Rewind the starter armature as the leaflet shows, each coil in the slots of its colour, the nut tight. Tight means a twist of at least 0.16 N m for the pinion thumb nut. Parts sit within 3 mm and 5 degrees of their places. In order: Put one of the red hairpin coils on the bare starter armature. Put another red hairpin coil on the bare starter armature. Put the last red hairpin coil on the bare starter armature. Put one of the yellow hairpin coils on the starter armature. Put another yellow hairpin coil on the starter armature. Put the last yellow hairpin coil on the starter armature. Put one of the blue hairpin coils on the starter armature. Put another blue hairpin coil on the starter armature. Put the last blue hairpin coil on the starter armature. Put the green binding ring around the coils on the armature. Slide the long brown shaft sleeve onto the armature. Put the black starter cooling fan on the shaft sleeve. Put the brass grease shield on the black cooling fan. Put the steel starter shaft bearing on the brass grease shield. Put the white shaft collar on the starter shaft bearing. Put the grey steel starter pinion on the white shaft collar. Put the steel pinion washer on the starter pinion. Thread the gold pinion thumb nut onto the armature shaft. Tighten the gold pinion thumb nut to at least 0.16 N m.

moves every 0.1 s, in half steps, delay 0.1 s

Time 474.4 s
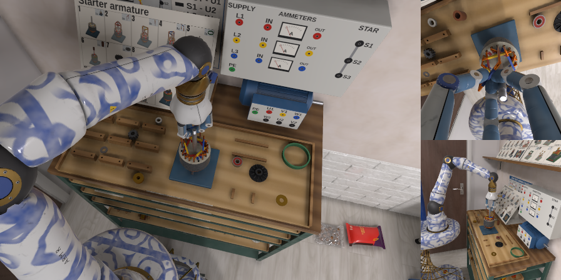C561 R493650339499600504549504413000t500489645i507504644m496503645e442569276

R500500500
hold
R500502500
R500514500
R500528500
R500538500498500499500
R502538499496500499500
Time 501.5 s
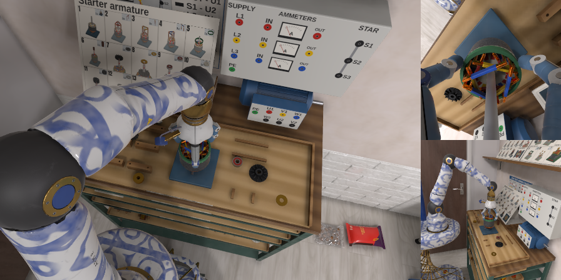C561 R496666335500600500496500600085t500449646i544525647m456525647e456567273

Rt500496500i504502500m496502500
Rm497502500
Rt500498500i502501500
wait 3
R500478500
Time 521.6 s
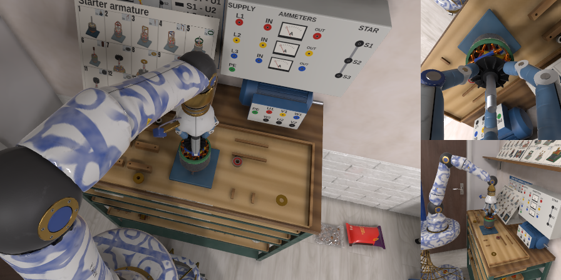C561 R496656335499600502496498600040t500473645i526513646m475514646e458565268

Rt500462506i527517505m472517505
R500502500498500501500t500453502i541525500m458525501
Rt500463496
Rt500480495i521513495m478513495
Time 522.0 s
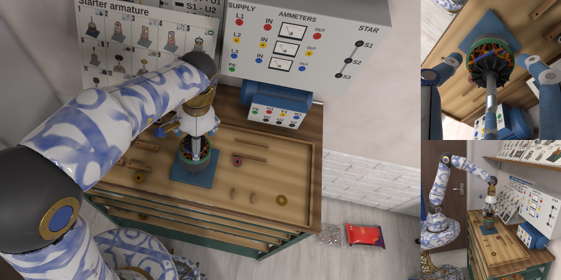C561 R496656335499600501496499600127t500427650i561535650m439535650e458565269

hold
Rt500497499
Rt500498499m498501499
R500498500t500504500i499499500m501499500
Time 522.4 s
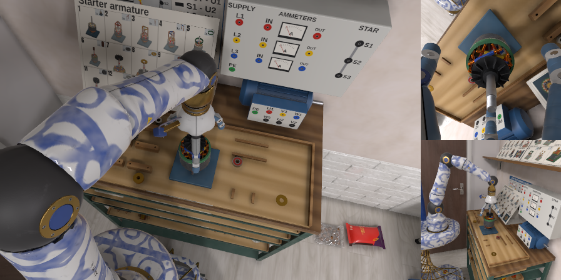C561 R496656335499600501496499600142t500419647i571541647m430541647e458565269

R500482500t500513500i494496500m506496500
R502464501i490494500m510494500
R518450504t500509499i491495499m509495499
R539444506t500506499i492495499m508495499
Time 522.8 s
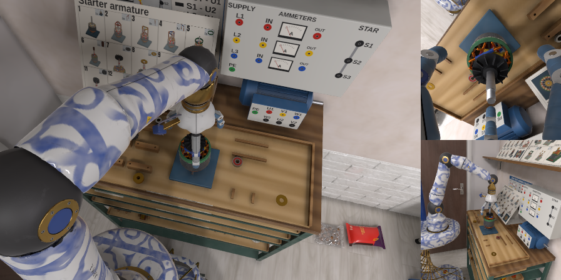C561 R497649335499600501496498600123t500432647i561535647m439535647e458565267

R572468506t500505500i491495500m509495500
R598500501t500505500i490494500m510494500e516518554
R610528493t500505500i490494500m510494500
R608542486t500507500i490494500m510494500
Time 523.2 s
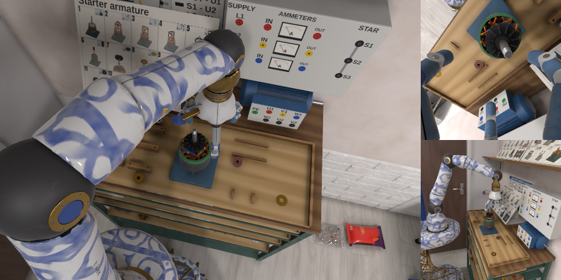C561 R512646336498600501496499600104t500437647i551530647m449529647e462568276

R603552475t500507500i490494500m510494500
R599558467t500508500i490494498m510494498
R593562461t500508500i490494494m510494494
R587566454499502496500t500508500i490494489m510494489
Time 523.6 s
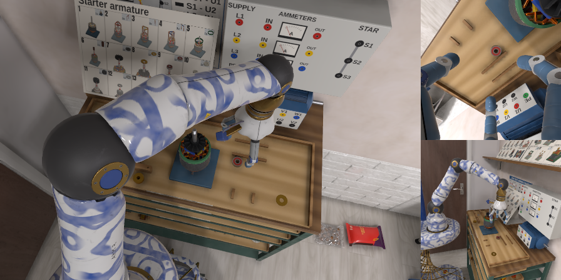C561 R533657330498600501496499600079t500447647i539522646m461522646e472574285

R580570450t500509499i489494488m511494488
R572572445t500511494i490494492m510495492
R567578441t500512490i496498496m503498496
R559580441t500512488i498499499m502499499e547530514
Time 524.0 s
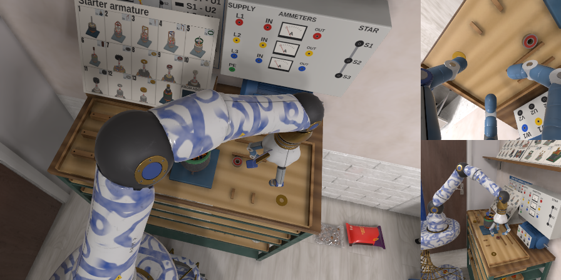C561 R550672319499600500497500600050t500460643i526515633m474515633e483579288

R546580446t500511492i497499500m503498500e543530513
R534576456t500508496e538528511
R519562472t500498503i497498498m503498498
R508544485t500494503i499499500m501500500
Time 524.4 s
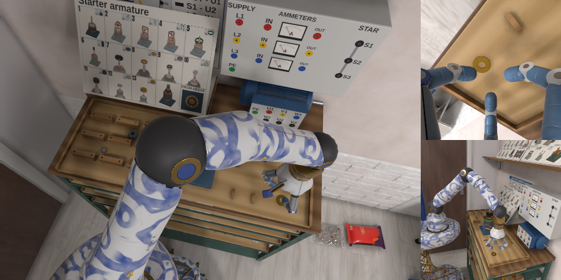C561 R559688308499600500497500600038t500472633i523514633m477513633e491586291

R503524495t500500499
Rt500504497
hold
Rt500502499m500499500
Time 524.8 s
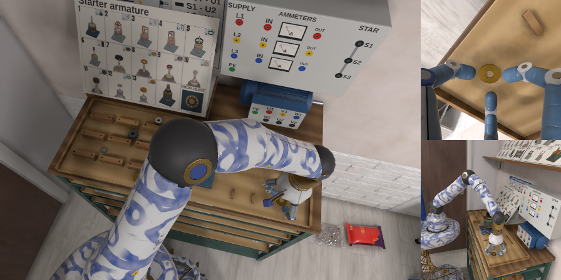C561 R559693307500600500497500600038t500471633i522513633m477513633e492587291

Rt500502500
R500504500t500502500
R499508498
R499512498
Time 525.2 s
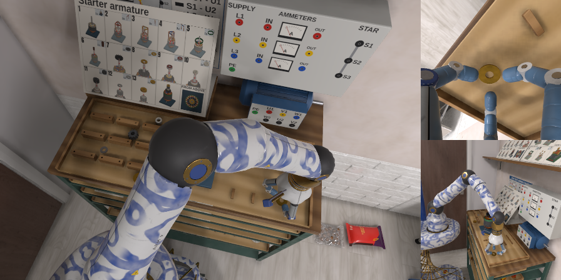C561 R559694307500600500497500600036t500474633i522513633m477513633e493587291

R499512498
R500512500
R500510500
R500510500
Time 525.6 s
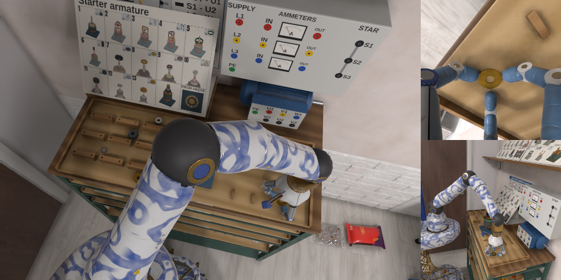C561 R559696307500600500497500600036t500474633i522513633m477513633e494588292

R500508500
R500500500m500501500
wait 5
Rt500502500i498499500m502499500
Rt500505500i496497500m504497500
Ri496497500
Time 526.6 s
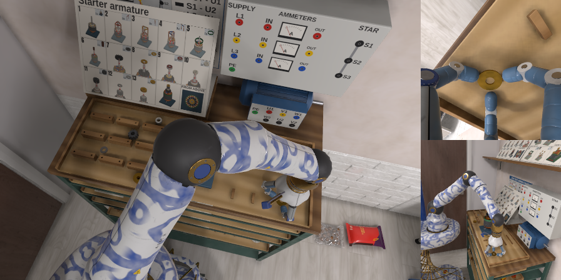C561 R559697307500600500497500600034t500475633i521512633m478513632e494588292

Rt500504500i495497500m504497500
Rt500503500i495498500m504498500
Rt500499499i498500499m501500499
Rt500501498i496498497m504498497
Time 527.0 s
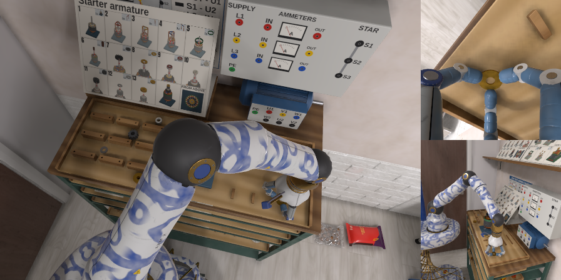C561 R559696307500600500497500600027t500479633i518510634m481511633e494588292

Rt500502497i495497496m505497496
Rt500503498m505498497
hold
hold
hold
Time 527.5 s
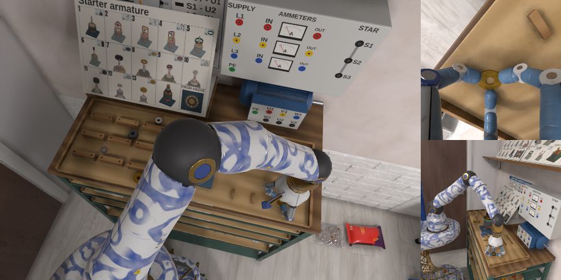C561 R559697307500600500497500600027t500478632i518510633m481510632e494588292

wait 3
R498478501
R494454502
R474428511
R452414521
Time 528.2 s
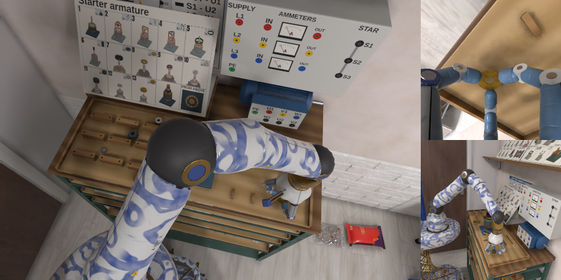C561 R557688308500600500497500600027t500478632i518510633m481510632e490584290

R433408528
R423408531t500503499m504497498
R418410534498498501500
R414412535
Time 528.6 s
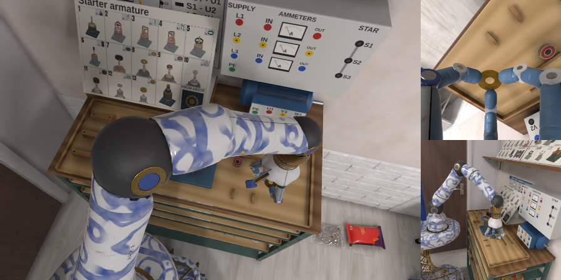C561 R542669315501600501496500600027t500478633i518510632m481510632e475573282

R413414538
R411418538
R409420539
R405422540
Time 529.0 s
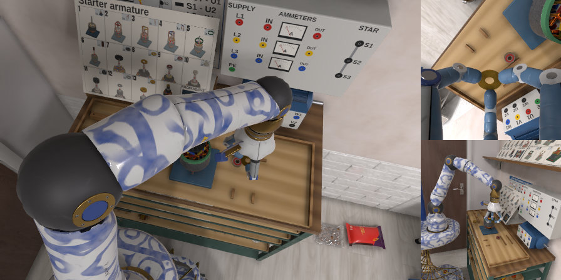C561 R524652323501600500496500600027t500478633i518510632m481510632e465566271

R403426540
R401434541
R403452540
R410474536
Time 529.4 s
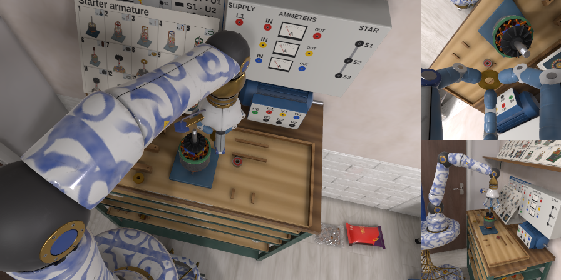C561 R504639331501600500496500600027t500478633i518510632m481510633e460564263

R439504527
R470524512
R491522505
hold
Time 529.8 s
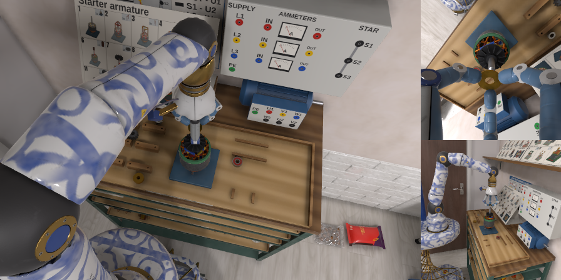C561 R496641335500600500496500600027t500478633i518510632m481510633e458564264

R500500500500500500500
R500500500i496497498m504497497
hold
R498504501498500499500
R498506501e490502511
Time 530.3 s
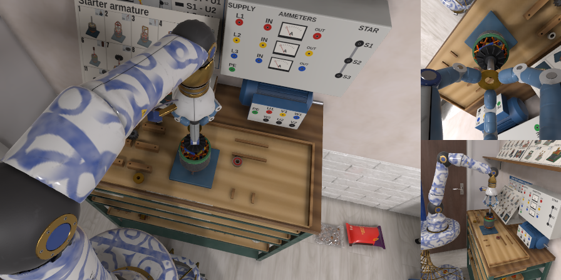C561 R496641335500600500496500600027t500477633i518509632m481510632e458564264

R499510502498498499500e490502509
R498510501
R502510499
R500510500
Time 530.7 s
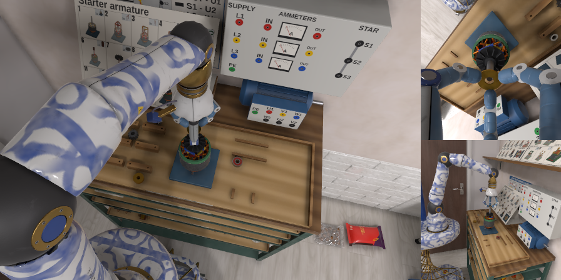C561 R495643335501600498495502600027t500477633i518509632m481510632e457564266

R500508500
R500506500
hold
hold
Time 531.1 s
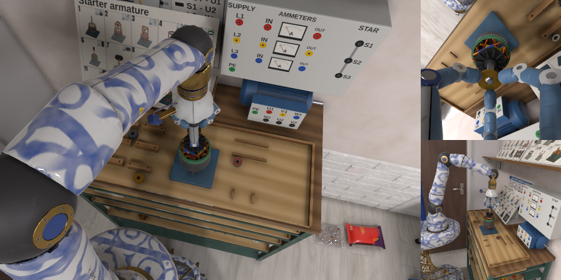C561 R495645335501600498495502600027t500477633i518509632m481510632e457565266

hold
R500510500
R500524500500502500500
R500540500
R502548499
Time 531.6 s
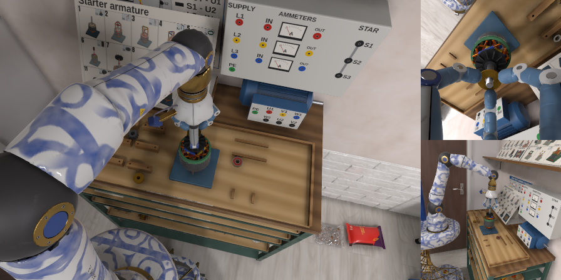C561 R495648335501600498496502600027t500477633i518509632m481510632e457565268

R500540500
R500526500
R500514500
R500508500t500503498i498498498m503498498
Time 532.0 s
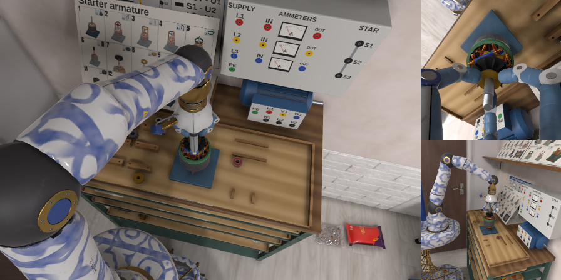C561 R495656335501600498496502600027t500477633i518509633m481510632e457566270

Rt500501499i499499499m501499499
Rt500499500i501500500m499500500
Rt500498500i501501500m499501500
Rt500497500i502501500m498501500
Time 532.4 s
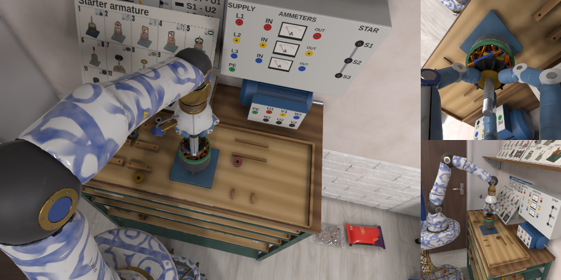C561 R495657335501600498496502600027t500477633i518509632m481510632e457566270

Rt500496500i505503500m496503500
Ri504503500
Rt500499500
hold
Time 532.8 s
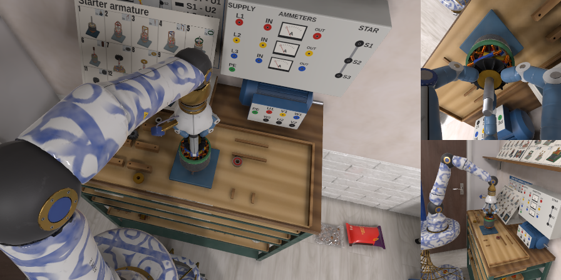C561 R495657335501600498496502600036t500473633i522512632m477512632e457566270

hold
Ri500501500
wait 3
R500480500t500495500i505503500m495503501
R501456498t500491505i510505507m491506507
R502434493498494499500t500486511i514508513m490506511
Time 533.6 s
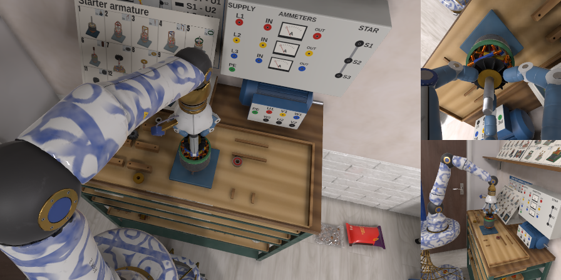C561 R495654335501600498496502600043t500470633i525515633m474514633e457565268

R508430485496486499500t500485513i510506511m488508512
R531464463486462502500t500490508i508504507
R554506440476440502500
R568540445469422506500i502501501
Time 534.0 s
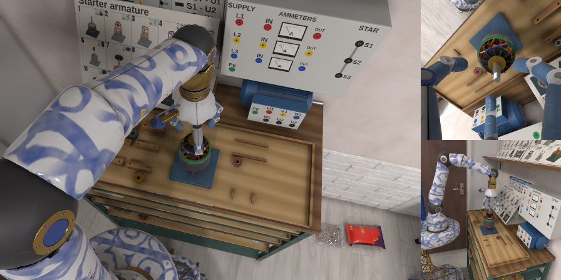C561 R500644329502600492477508597074t500455647i539522646m461523646e459564266

R571558462465414509500
R574572484465412516500
R575580501466416519500
R570586514468428519500
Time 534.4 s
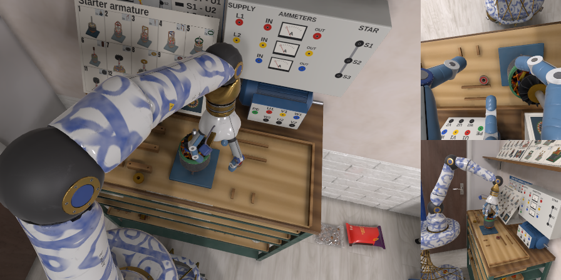C561 R515656322504595471425523563076t500454647i540523646m460523646e464572283

R564588524476442517500e538570597
R553590529486466510500
R543588528
R526572520
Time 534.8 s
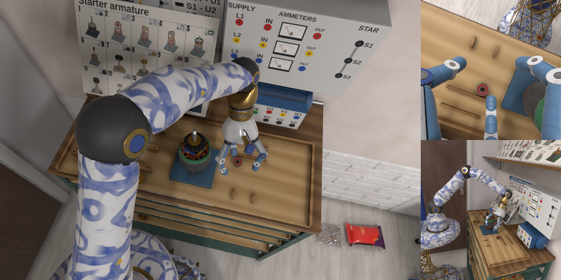C561 R528676327507590458407521530076t500454647i540523646m460523646e472586300

R511552511
R503528503
hold
hold
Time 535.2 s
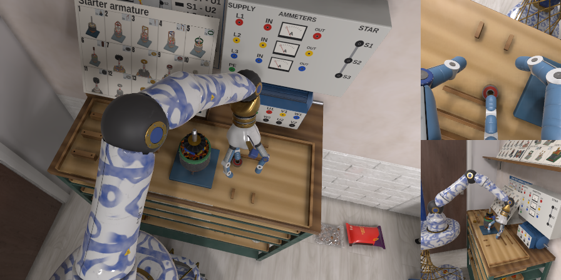C561 R530683328507590458407521530076t500454647i540523646m460523646e474589303

hold
R500502500
R500506500
R502510499
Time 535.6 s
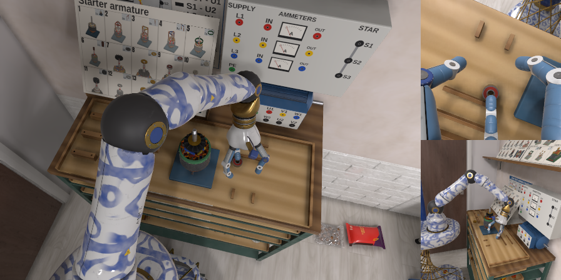C561 R530684328508591458407522530076t500454647i540523646m460523646e474589303

R502512499
R500510500
R498510501
R500508500
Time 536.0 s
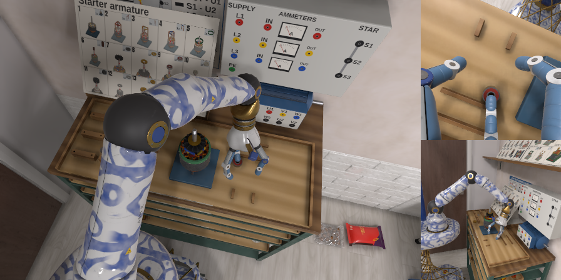C561 R530686328508591458407522530076t500454647i540523646m461523646e474590304

R500508500
R500498500
Rm498501501
hold
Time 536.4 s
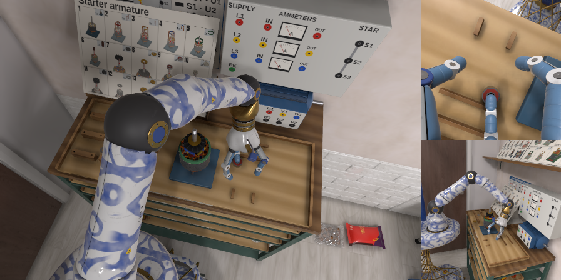C561 R530686328508591459407522530076t500454647i540523646m461523647e474590304

R500500500
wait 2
Rm499500500
R498502501
R498504499500496500500
R500504494500482500500
R503502489498470501500
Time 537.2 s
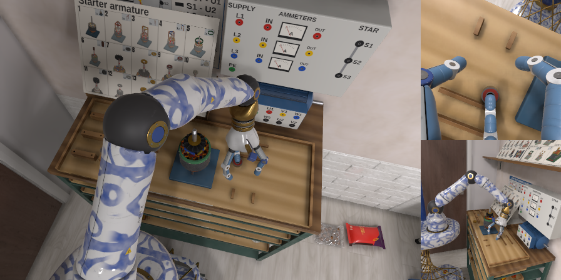C561 R530687328511591460405521523075t500454647i540523646m461521646e474589303

R503500487498464501500m498503500
R503500489500464500500m499502500
R504502491500464500500
R503502495500468500500
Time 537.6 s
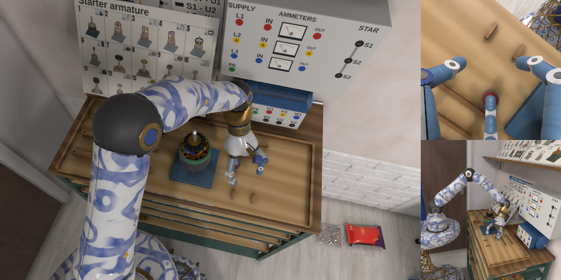C561 R531687326519591463402521500076t500454647i540523646m459523646e472585300

R501500498500480500500
hold
Rm500502500
hold
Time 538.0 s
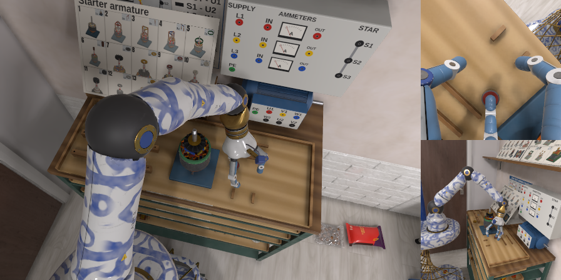C561 R531687326523591465403521492076t500454647i540523646m460523646e471584299

R500498500
R500488500
R499476502502500501500
R494470510510500508500m500499500
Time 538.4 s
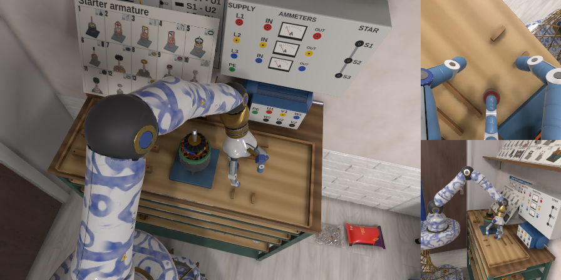C561 R531684326522591465403521492077t500454647i540523646m460524646e471583297

R489476520521498515500
R484496531530496521500
R484518531535496524500t500504498i497498498m503498499
R488534524535498524500t500509493i492495492m508495492
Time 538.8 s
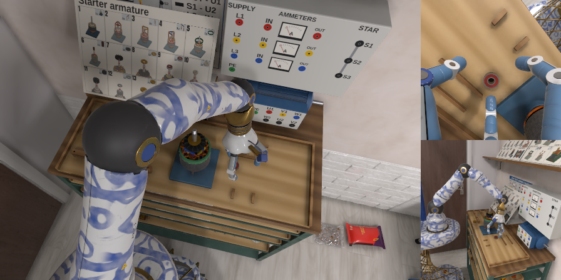C561 R528684332511598484401510493075t500455646i539522646m460523646e475579291

R493538512530498519500t500511489i489494487m511494488
R499532504520498513500t500512489i489494489m510494489
R501522502512500507500t500510493i492496494m508495493
R500512500i497498498m503498497
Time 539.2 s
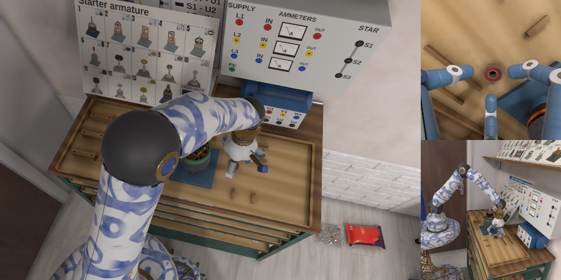C561 R527690334501600499400501492044t500470634i526515633m473515634e481579288

Ri497498499m503498499
Rt500498504i497498499m503498499
Rt500491505i499500500m501500500
Rt500500499m501500500
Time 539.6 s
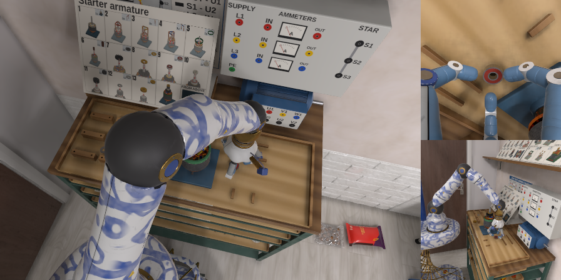C561 R527691334501600500400501493042t500468637i523513632m477514632e481579288

R498502501t500504496
R496510501501498502500
R492518502
R494522500501498502500
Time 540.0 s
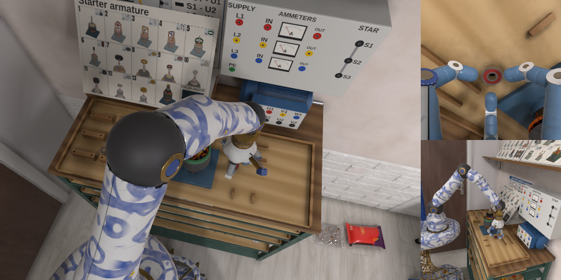C561 R526693334500600500400500492038t500473633i524514633m477514632e481579289

R496522499
R498516499
R500510500
hold
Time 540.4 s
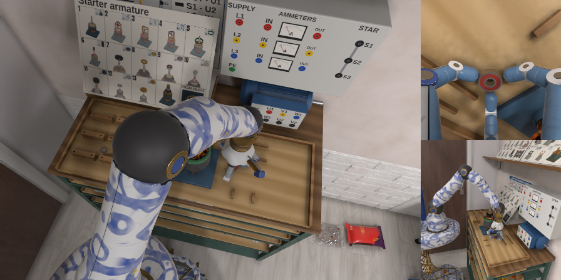C561 R525696334500600500400499491038t500473633i524514633m477514632e482581290

hold
Rt500501500i499499500m501499500
Rt500505500i496497500m504497500
hold
Rt500504500i496497500m504498500
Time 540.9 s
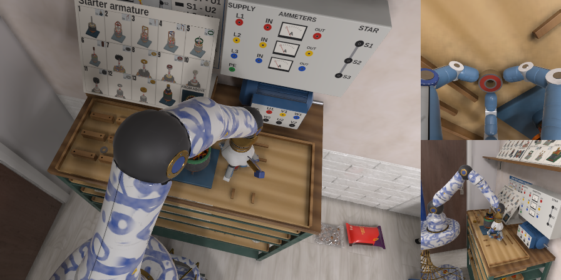C561 R525697334500600500400500491033t500476633i522512633m479512632e483581290

Rt500503500i495497500m504498500
Rt500499499i499499499m501500499
Rt500501498i496498497m503498498
Rt500503497i494497495m506497496
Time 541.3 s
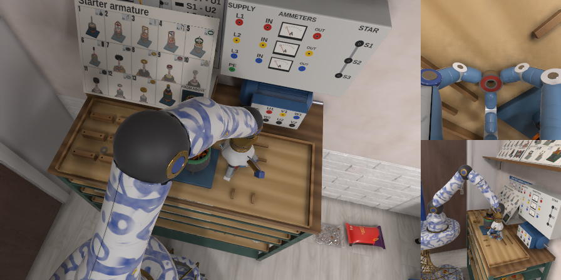C561 R525697334500600500400500491029t500477632i520511633m481511632e483581290

Rt500505497i493496496m507496496
Rt500504498
hold
hold
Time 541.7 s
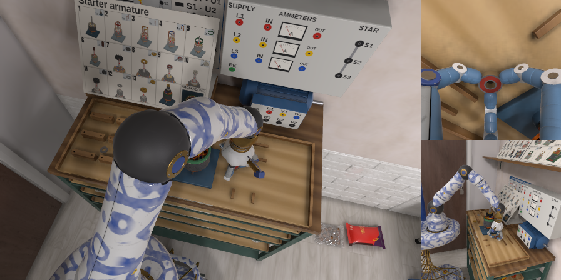C561 R525697334500600500400500491027t500478632i518511632m481510632e483581290

R500476500
R498450501i495497497
R496418499
R494396500e467464461
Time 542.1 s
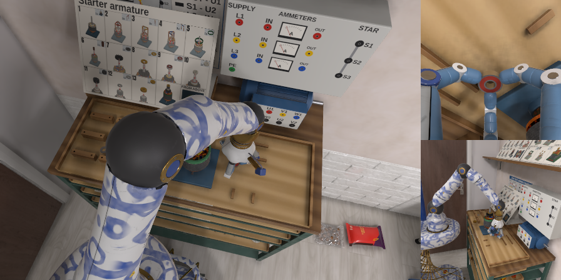C561 R525687334500600500400500491027t500478632i519510632m481510632e480577286

R486380502e461464456
R476374502
R465376501
R452380500
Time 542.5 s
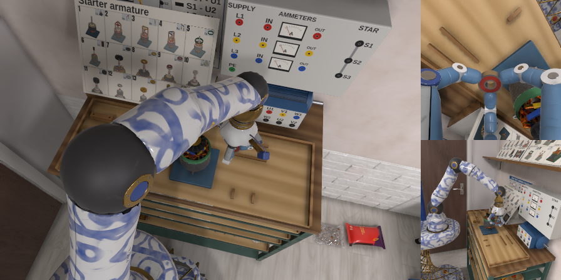C561 R520662334500600501400500492027t500478632i519510632m482510632e472569275

R436388501
R422398502
R413420500498500501500
R414444502
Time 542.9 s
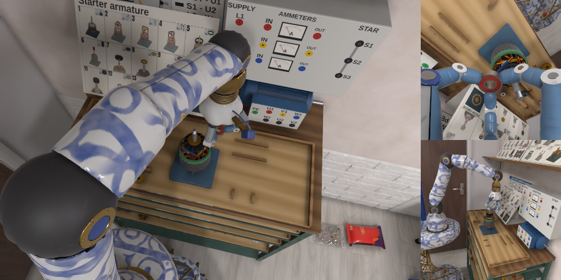C561 R505641335500600501400500492027t500478632i519510632m482510632e465565265

R434482501
R461512502
R484518500
Ri495496497
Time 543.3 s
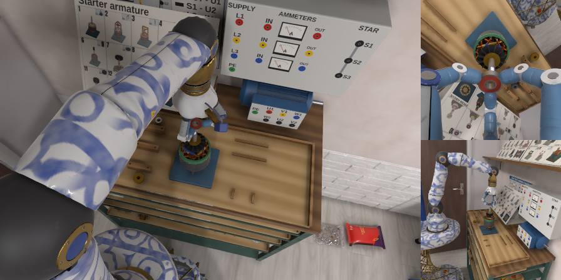C561 R496640335500600500400500492027t500478632i519510632m482510632e462564262

hold
R500500500
hold
R500504500502500499500
